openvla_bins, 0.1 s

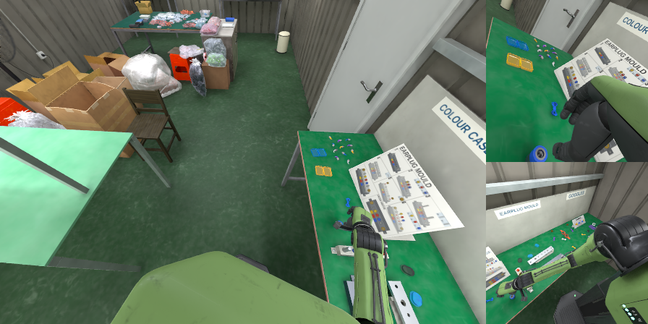R 462 247 706, 13 44 89, 62 -74 27, 36, tips 15 21 124, 24 72 125, 6 73 125, -10 40 66. Base. Camera 832, 0 -58 -81

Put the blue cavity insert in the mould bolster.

127 131 133 122 127 136 99 128 128 128 128 128 128 128 128 128 128 128 128 128 128 128
